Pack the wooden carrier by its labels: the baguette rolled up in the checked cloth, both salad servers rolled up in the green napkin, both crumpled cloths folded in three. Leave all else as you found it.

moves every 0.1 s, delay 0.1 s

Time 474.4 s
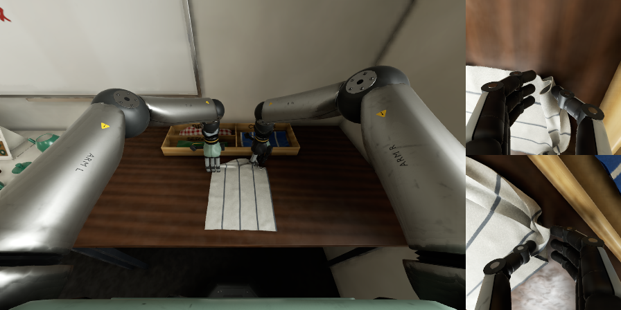C546 R533645380500600504567497574026t500477645i523521647m500521646r477521647e565532318 L480645371500599486501514599030t500524645i523477646m500477647r477477647e444542320 E500546

R500491499500501500500t500499500i500501500m500501500r500501500 L500491500t500501500i500501500m500500499r500499500
R500488498499507500500t500499500i500501500m500501500r500501500 L500488498502500500500t500502500i500499500m500499500r500498500
R500485497499513500500t500496500i500504500m500503500r500504500 L500484497505500500500t500505500i500496500m500495500r500495500
R500482496499515500500t500492500i500508500m500508500r500508500 L499481496506500500500t500509500i500491500m500491500r500492500
R500481495499516500500t500491500i500509500m500509500r500509500e506501500 L499480496506500500500i500492500r500492500
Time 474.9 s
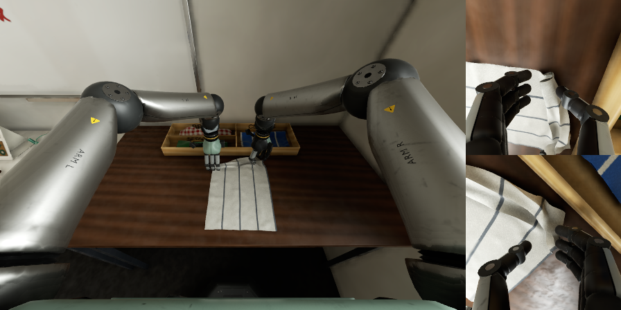C546 R533640379500600503574498567037t500472645i523527647m500527646r477527647e566529317 L480640371500599490501510599039t500529645i523473647m500473647r477472647e441538319 E500546

R500483494498517500500 L500482495506500500500
R502488494498517500500t500499500i500501500m500501500r500501500 L501486495506500500500t500501500i500499500m500499500r500499500
R501492494499517500500t500497500i500502500m500502500r500502500 L500491496t500503500i500498500m500498500r500498500
R500495493500518500500i500502500m500502500r500502500e508510502 L500495496t500502500i500498500
R500497492500519500500e509512502 L500497495
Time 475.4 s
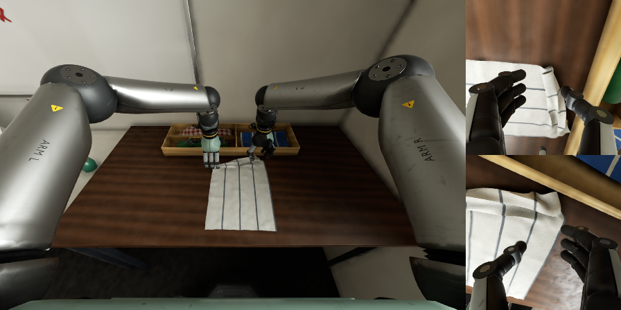C546 R534632377500600501593499538052t500464645i523535647m500534646r477535647e571529317 L480632370500600500501500600054t500537645i523465646m500465646r477465647e433531318 E500546

R501497492499519500500 L500497494
R501497491500519500500 L500496493
R500497490500519500500 L500496493
R501497490500519500500 L500497493
R501497490500519500500 L501497492
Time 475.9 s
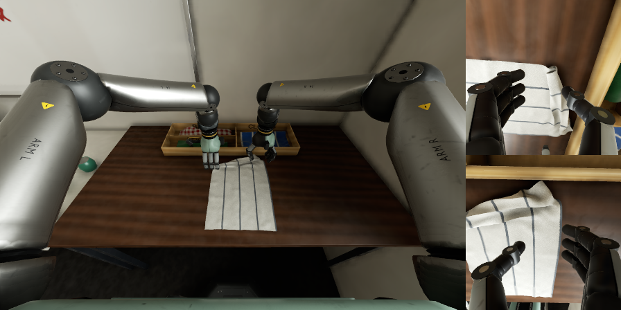C546 R534631373500600501600500506056t500463645i523536646m500536646r477536647e576531316 L480630367500600499501501600056t500538645i523464646m500464646r477464647e431530317 E500546

R501498489500520500500 L501497492
R500498489500519500500 L500498491
R500497488499519500500e504499499 L500498490
R500497488499519500500e503498499 L501498489
R501497487500519500500 L501498489
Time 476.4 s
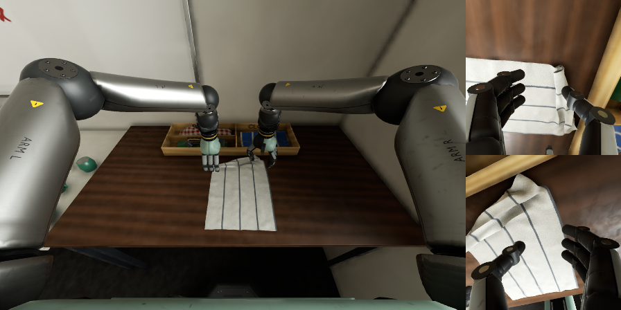C546 R534630368500600500595500469056t500463645i523536646m500536646r477536647e581531315 L481629363500600499501501600056t500538645i523464646m500464646r477464647e429529316 E500546

R501498486500519500500 L501498489
R501498485500519500500 L501497488
R501498485500519499500 L501498488
R501498485500519499500 L501498487
R500499484499519500500 L501498487
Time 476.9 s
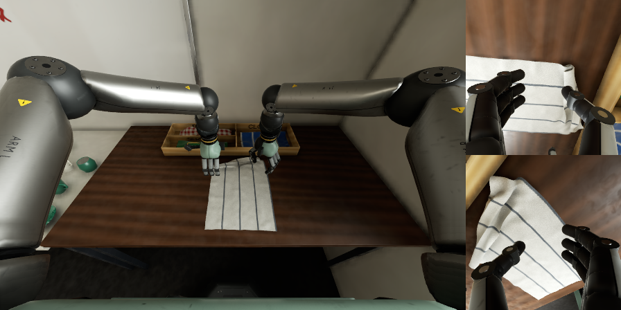C546 R535629361500600501578500438056t500463645i523536646m500536646r477536647e586532314 L481629358500600499501501600056t500538645i523464646m500464646r477464647e426528316 E500546

R501499483499520500500e507499497 L501498486
R501499483500520500500e506498497 L501499485
R501498483500519500500e507498497 L501499485
R501498483500519500500e504494497 L501499485
R501499482500519500500e503494497 L501499484
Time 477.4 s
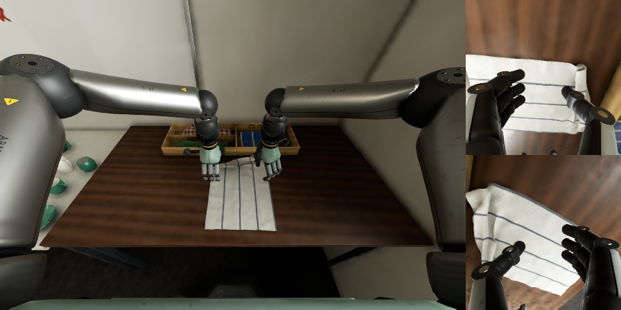C546 R535629352500600500548500412056t500463645i523536646m500536646r477536647e592530312 L482628350500600499501501600056t500538645i523464646m500464646r477464647e422527315 E500546

R501499481499519500500 L501499483
R501499480500519500500 L502499483
R501499480500519500500 L502499483
R501499479500519500500e503496497 L502499482
R501499480499518500500e502491496 L502499483
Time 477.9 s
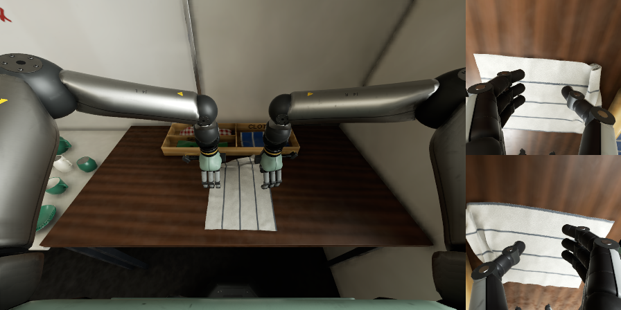C546 R535629343500600500517500401056t500463645i523536646m500536646r477536647e596530310 L483628342500600499501501600056t500538645i523464646m500464646r477464647e420527314 E500546

R501499487499511500500 L501499489
R500500495500504500500 L500499496
hold
hold
hold
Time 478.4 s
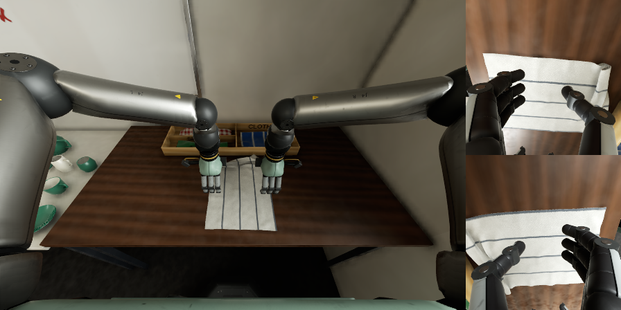C546 R536629338500600500499500400056t500463645i523536646m500536646r477536647e597528309 L483628338500600499501501600056t500538645i523464646m500464646r477464647e419527314 E500546

L500499498501500500500
R499498499
hold
hold
hold
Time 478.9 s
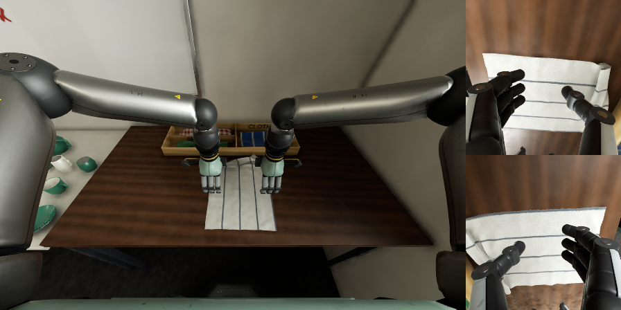C546 R536628338500600500500500400056t500463645i523536646m500536646r477536647e597528309 L483628338500600500501500600056t500538645i523464646m500464646r477464647e419527314 E500546

R500512493 L500512492e501505502
R501524486 L500524485e501512504
R501528483 L500528482e500516505
R501526485500500500500 L500526483
R501516489 L500516489
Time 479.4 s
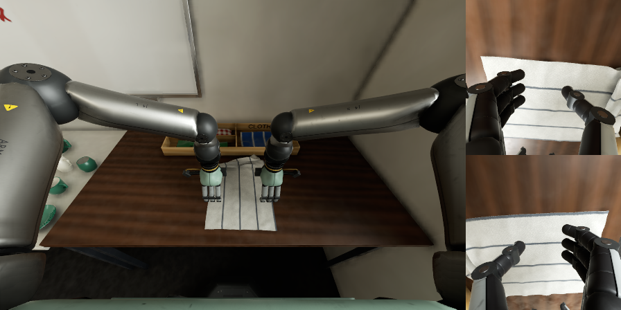C546 R536638333500600500500500400056t500462645i523536646m500536646r477536647e597532310 L483638332500600500501500600056t500538645i523464646m500464646r477464647e419531315 E500546

L500505495
R499499499
hold
hold
hold
L499499501
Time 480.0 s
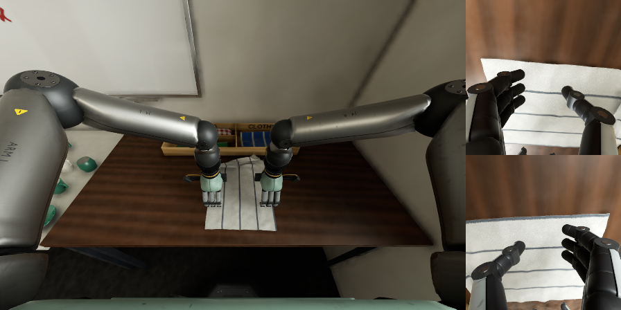C546 R536641331500600500500500400056t500462645i523536646m500536646r477536647e598535311 L483640331500600500501500600056t500538645i523464646m500464646r477464647e420533316 E500546

R500499500
hold
hold
hold
R500506499 L500506499
R500512499 L500512499
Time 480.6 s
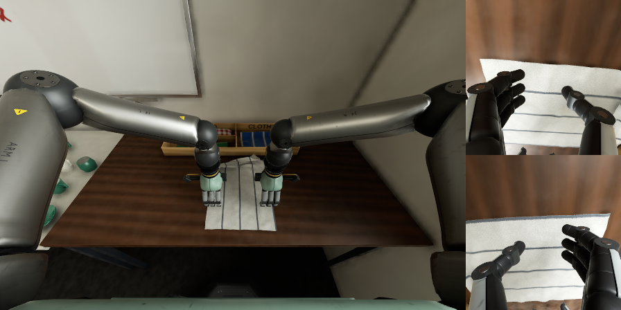C546 R536641331500600500500500400056t500462645i523536646m500536646r477536647e598535311 L483640331500600500501500600056t500538645i523464646m500464646r477464647e420533316 E500546

R500514499 L500514499
R500513499 L499512499
R500510499 L499510499
R499507499 L500508499
R499506498 L500506499
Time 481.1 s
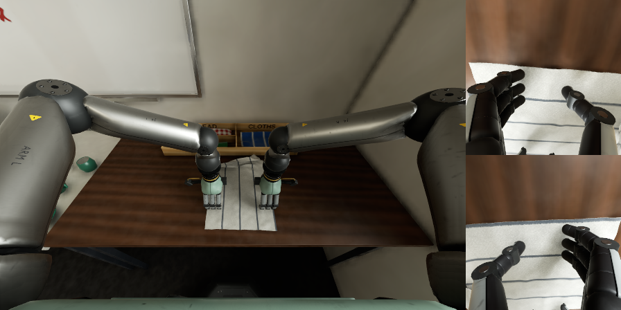C546 R536648331500600500500500400056t500462645i523536646m500536646r477536647e597539312 L483647331500600500501500600056t500538645i523464646m500464646r477464647e420538317 E500546

R500505499 L500504499
R500503499 L500503499
R500502499t500499500 L499503499
R500503499
L499503499
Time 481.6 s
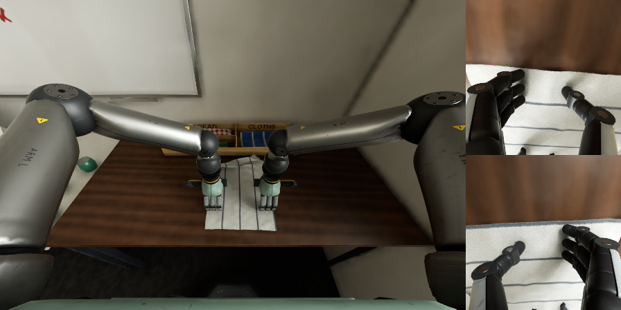C546 R536650331500600500500500400056t500462645i523536646m500536646r477536647e596541313 L483649331500600500501500600056t500538645i523464646m500464646r477464647e421539318 E500546

hold
R500504499t500499500 Li500499501
Lr500499500
Lt500501500
Rt500501500i500498500m500499500r500498500 Lt500499499i500501500m500501500r500501500
R500504500t500503500 L499503500t500495499i500502500m500502500r500502500
R500504501t500509499i500496500m500496500r500495500 L499503501t500490499i500505500m500505500r500505500
R500504501t500515497i500493499m500492499r500492499 Lt500485497i500508499m500508499r500508499
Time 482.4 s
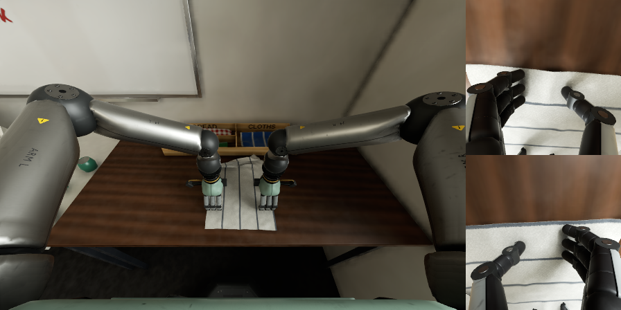C546 R536650332500600500500500400054t500464644i523536646m500536646r477536646e596541313 L483649332500600499501501600052t500535644i523464646m500465646r477465646e421540318 E500546

R500504501t500517497i500491499m500491499r500491499 L500503502t500484497i500510499m500509499r500510499
R500504501t500515497i500490499m500491499r500491499 L500503502t500486497i500510499m500510499r500510499
R500504502t500511498i500491500m500491500r500491500 L499502502t500489497i500509499m500509499r500509499
Rt500508499i500492500m500492500r500492500 L499502502t500494499i500507500r500507500
R501503502t500492504i500502502m500502502r500501502 L499502502t500498500m500505500
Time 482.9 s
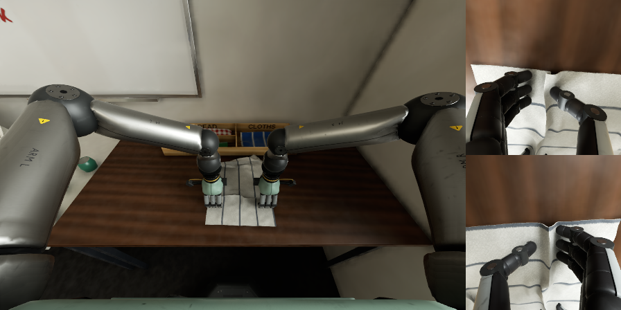C546 R536650333500600499500499400024t500483641i523525645m500524645r477525645e596541313 L483650333500600500501500600022t500517641i523477645m500477645r477477645e421540318 E500546

R501503502t500490504i500501502m500502502r500501502 L500502502t500502502i500502501m500502501
R501503502t500492503i500500502m500501502r500500502 L500502502r500501501
R501504501t500496501m500499501 L500502502t500503502
R501505502t500500501i500499501 L499502502t500501502i500501501m500501501r500501501
Ri500496500m500497500r500496500 L499502502t500497500i500503500m500503500r500503500
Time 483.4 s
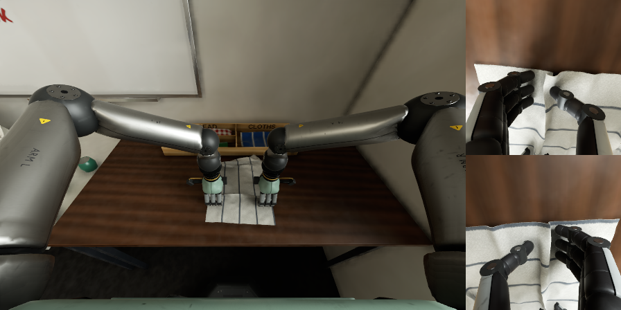C546 R536650334500600499500499400032t500476644i523526647m500525647r477525647e596541313 L483650334500600500501500600023t500519643i523479645m500479646r477478646e422540318 E500546

R501505502t500504499i500497499m500497499r500497499 Lt500493498i500505499m500505499r500505499
R501505502t500511496i500493498m500493498r500493498 L500503502t500489496i500507499m500507498r500507498
R501505502t500515495i500491498m500491498r500491498 L500502502t500490497i500506499m500507499r500507499
R501504502 L499502502t500492497i500505499
R500503502t500509497m500494499r500494499 L499501501t500494499i500504500m500505500r500505500
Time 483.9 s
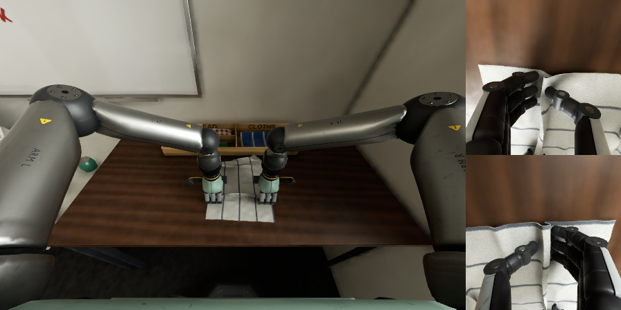C546 R536650335500600499500499400014t500487641i523519645m500518645r477518645e595541313 L483650335500600500501500600007t500510641i523485644m500485644r477485644e422540318 E500546

R500503502t500506498i500495499m500495499r500495499 L499501501t500495499i500504500m500504500r500504500
Rt500505499i500496500m500495500r500496500 L500501502t500496499i500504500m500504499r500504499
R501502501i500496500m500496500r500496500 L500501502t500496499i500504500m500504499r500504499
R501502501t500503500r500497500 L500501501t500496499i500504500m500504499r500504499
R500502502t500504500i500497501m500496500r500497500 L500501501
